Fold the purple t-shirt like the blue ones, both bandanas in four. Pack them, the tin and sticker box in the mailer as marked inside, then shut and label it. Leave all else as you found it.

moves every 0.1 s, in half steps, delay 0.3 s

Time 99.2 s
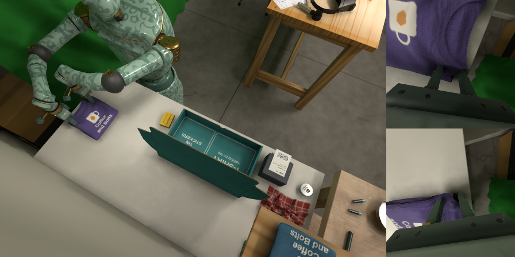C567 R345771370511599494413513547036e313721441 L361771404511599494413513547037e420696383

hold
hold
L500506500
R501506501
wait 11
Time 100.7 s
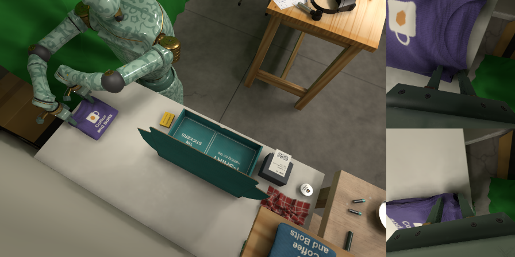C567 R345771370511599494413513547036e313721441 L361772404511599493413513547037e420696383

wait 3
R500506500501500501497 L503506500501500501495
R503508500
R503508500501500501496 L504506498501500501492
R503508500
R501508499501500501496 L501506499501498501497
R503508500 L503506497
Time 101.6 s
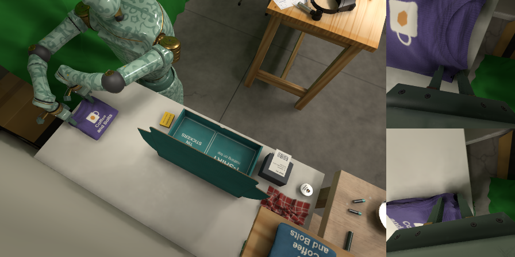C567 R346771370511599494412513547029e313721441 L361772404511599493413513547030e420696383

R503508500501500501497 L503506497500500500496
L504506498
R501508499501500501496 L503506500501500501496
L504506498
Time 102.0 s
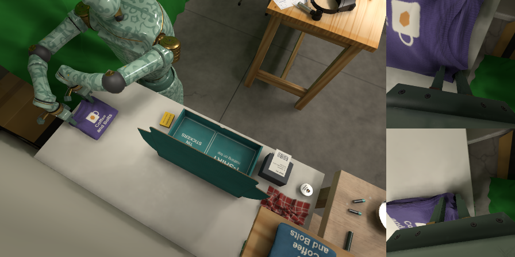C567 R346771369511599494412512547023e313721440 L362772404511599493413512547023e421696382

R503508500500500500496 L503506497503500500496
L503506497501500499500
R501508499501500501496 L503508500500500500496
L504506498
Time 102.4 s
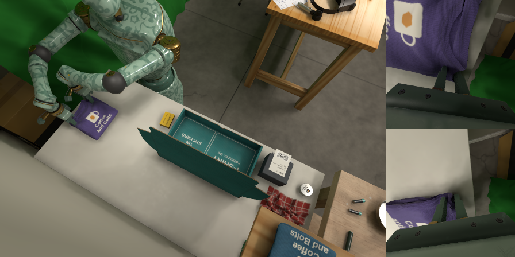C567 R347770369511599494412512547016e314721440 L362771403510599493413512547016e421696382

R503510500501500501494 L504506498500500500493
R503508500500500500494 L503506497501500499494
R504508498 L503508497
hold
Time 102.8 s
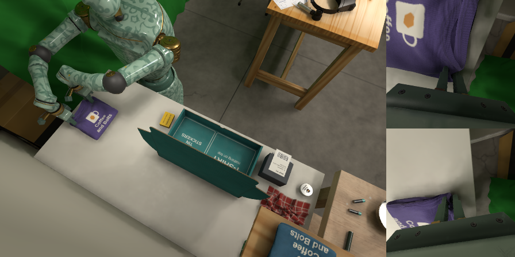C567 R347770369511599494412512547007e314721439 L363771403510599493413512547006e422695381

R504508498 L504506498
hold
L501506499
hold
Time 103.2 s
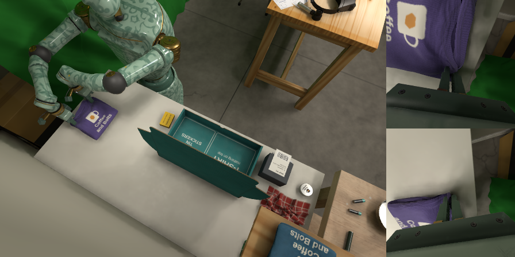C567 R347770369511599494412512546007e314721439 L363771403511599493413513547007e422696381

hold
R501500499501502501500 L501498499501498501500
R503492497 L503490497
R506478497502500504500 L504478496503500503500
R504466498502500504500 L506466497504500504500
R506460497502502504500 L507460498503498506500
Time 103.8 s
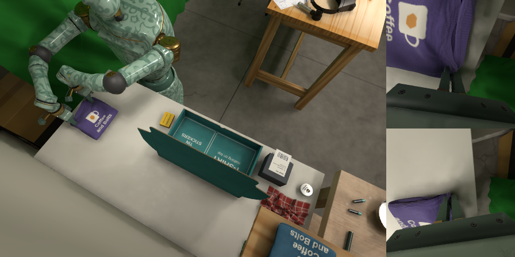C567 R348770368510599495413511547007e315720438 L363770403510599494412512547006e423695381

R507458496503502506500 L508458497503498506500
R511458494503500506500 L510460496504500504500
R514460494503500506500 L511460494503500506500
R514460494503500506500 L514460494503500506500
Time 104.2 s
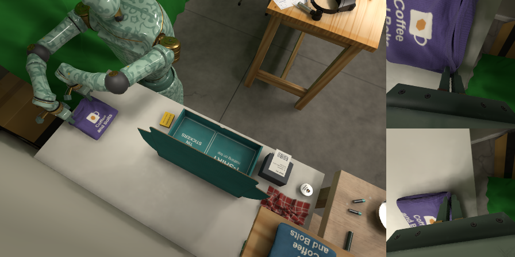C567 R349763367507600496413508548006e316716437 L364763402507600496412508547006e426691379

R515460493503500506500 L517460494502500504500
R517462491 L517464494502500504500
R515466493503500503500 L515466493503500503500
R514474494503500503500 L514474494503500503500
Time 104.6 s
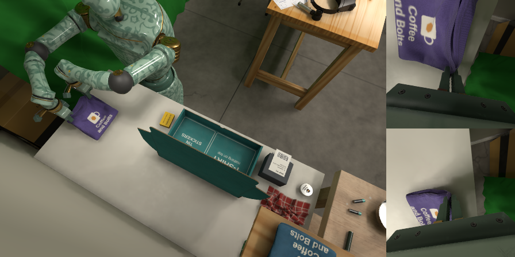C567 R352754366503600498412503548006e319709433 L367754400503600499412503547006e432686376

R508482494502500504500 L510482496
R504492498 L504492498501500501500
hold
L501500501
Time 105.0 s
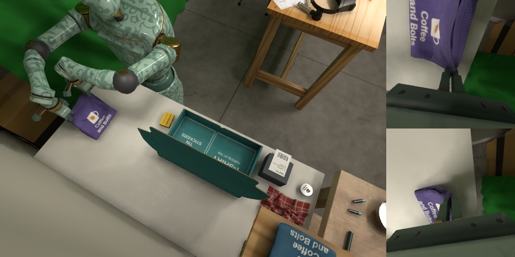C567 R355747364500600500412500548006e324703430 L370748399500600500412500547006e437682374

hold
R501498501
R503498500 L500498500
R506490497500502500500 L504490498
R510480496 L511480497500502500500
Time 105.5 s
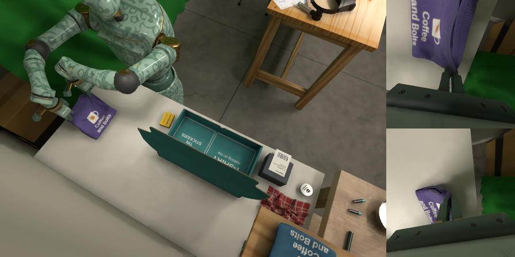C567 R355747364500600500412500548006e325702429 L371747399500600501412499547006e438681373

R518468492500502500500 L520468494500504500500
R522458491500504500500 L524460490499504499500
R522452491500504500500 L528454488499504499500
R521454492500504500500 L529454489500504500500
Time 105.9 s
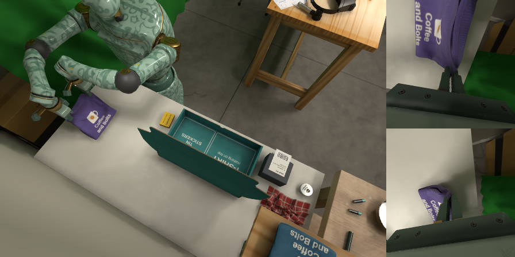C567 R357744363500600500412500548006e326701429 L372745398500600501412499548006e440680373

R518454495497506500500 L529454489500506500500
R513456498497506500500 L531456488499506499500
R509456503500510500500 L531456491499510499500
R507456507500514500500 L534458494500514500500
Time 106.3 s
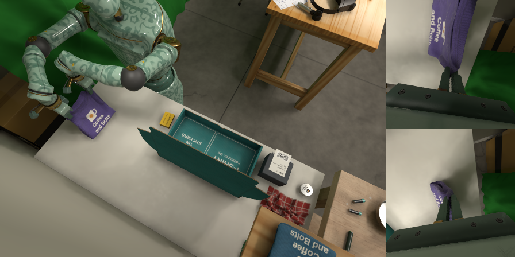C567 R362733361500600500414500552006e332693426 L379733395500600500414500551006e448673372

R507456513500520500500 L537458496500520500500
R506458520500526500500 L537458499500526500500
R506462525500528500500 L535462501500528500500
R508470530500528500500 L534470502499528499500
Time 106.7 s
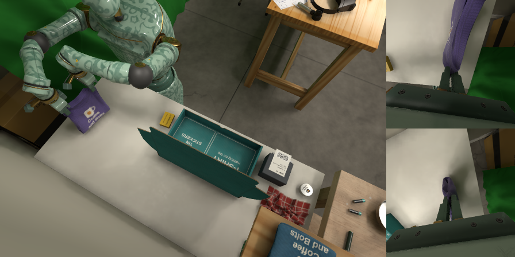C567 R364723362500600500420500561006e334686427 L386724393500600500420500560006e456669372

R506480531500528500500 L530482504500528497500
R504488531500530500500 L524488504501528499500
R502494532501530499500 L520492505500528500500
R501494534501528499500 L520494505500528500500e512514490
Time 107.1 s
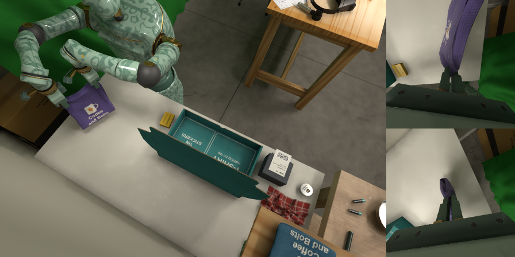C567 R365717368500600499433500574006e333680430 L393718393500600499433500574006e462668371

R499492535500528500500 L520494505500528497500e511512491
R498494537501528501500 L518494504499528499500e511508494
R498496540501528501500 L516496504500528500490e508514491
R499496538500528500500 L516496504500528500500e507512493
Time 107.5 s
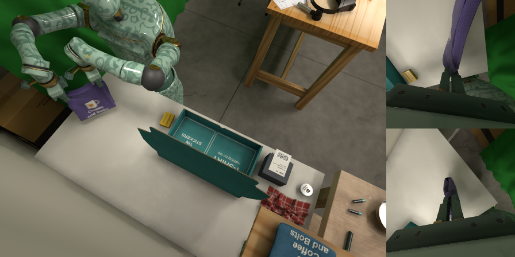C567 R365716375500600499451501587006e328676435 L398716394500600500451500587006e466669370

R499496538500528500500 L513496504500528500500
R501496540501528499500 L511498503501528499500
R502496538501528499500 L508498500501528499500
R505498535500528500500 L507498498499530499500
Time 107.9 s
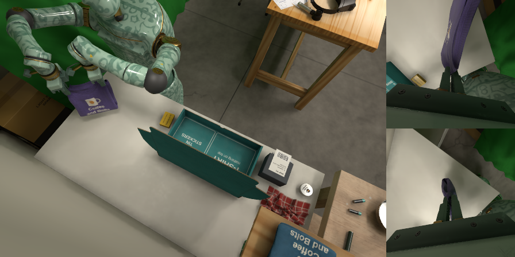C567 R365715383500600499471500596006e324671441 L401715394500600500471500596005e468672368

R505498535500528500500 L506498500499530499500
R506498534500528500500 L506498500500528500500
R508498535500528500500 L504500498500528500500
R508498535501528501500e501476525 L504500498500528500500
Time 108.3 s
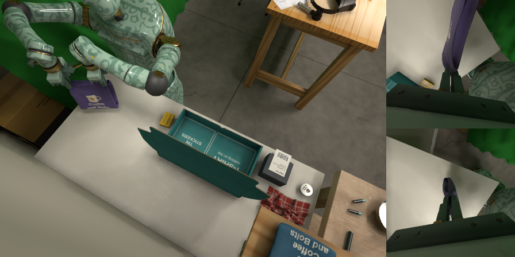C567 R365715391500600500493500600006e320667447 L403715394501600500493500600005e468674367

R508498535503528500500e502474527 L503498500499528501500
R509498534501528499500 L504498498499528501500
R512498534500528500500 L504498498500528500500
R512498534500528500500e496490518 L501500499499528499500
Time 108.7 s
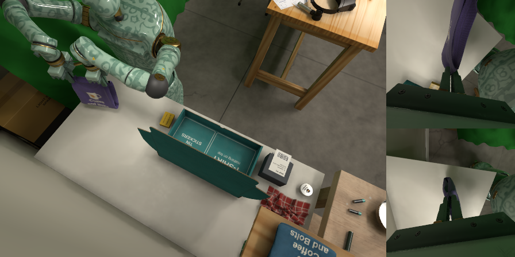C567 R367715399500600500515500599006e319662453 L403715393500600500514500599005e468677366

R511498532500526500500e490500513 L501500499499528499500
R509498531500524500500e493498513 L500500500500526500500
R508498524500520500500e497494511 L500498500500520500500
R507498515500514500500e497498506 L501498499500514500500
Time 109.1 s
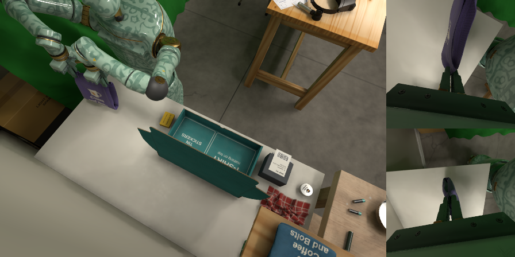C567 R369715406500600500536500593006e319659458 L404715393500600499535501594005e468679365

R503500508
L500500500500502500500
R501498501501500499500
R501498501
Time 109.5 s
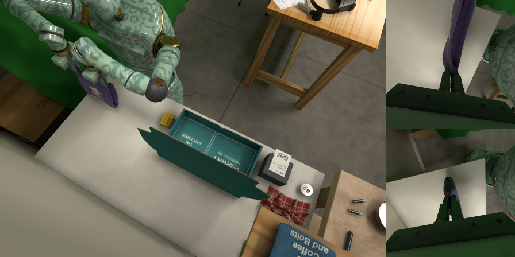C567 R371715410500600499547501588006e318658460 L404715393500600500547500588005e467681364

hold
hold
R501494501 L501494501e507486504
R502480504499500501500e500492500 L502482504e517452517
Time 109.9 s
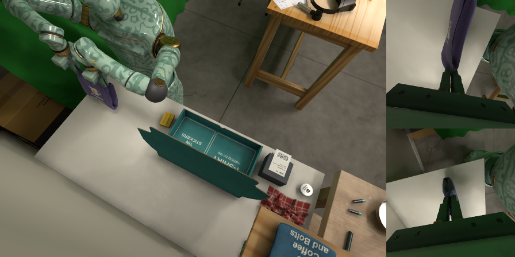C567 R371715410500600500547500588006e317659460 L404715392500600500547500588005e467682364

R503464506e501480501 L503464506499502501500e523426528
R502452504e506468506 L503450506e522420532
R503446503e509464508 L503444503e519422532
R500454500e507468507 L500452500e513436527
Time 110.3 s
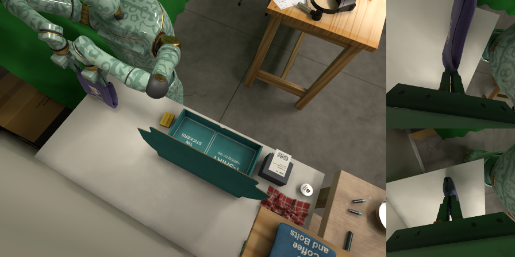C567 R371712410500600500547500588006e318658460 L404713393500600500547500588005e469677366

R500462500e506470506 L500460500e509450520
R499462501e506468506 L500462500e508452518
R499460501e506466506 L500460500e508452518
R500460500e506466506 L500460500e505450518
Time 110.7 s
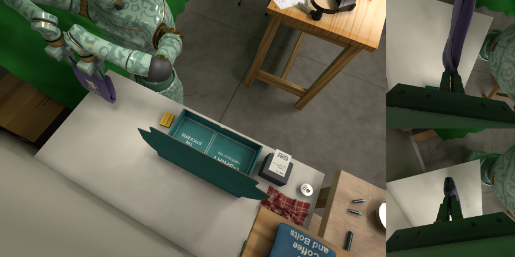C567 R371701411500600500547500588006e319650462 L404701393500600499548501588005e473660373

R499462499e507468504 L500462500e505452518
R499470499e504474501 L500472500500500500500e503460514
Re501486499 L500488497e502474507
R500498500
